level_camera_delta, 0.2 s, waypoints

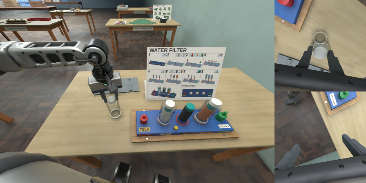R 491 236 89, 0 100 1, 17 -1 98, 110. L -117 329 275, 0 100 0, -95 0 -31, 39. Base. Head 15 46. Camera 464, 0 72 70, 100 0 0

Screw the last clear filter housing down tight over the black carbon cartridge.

R500500500 L500500500500500500482 B500500500 E500500
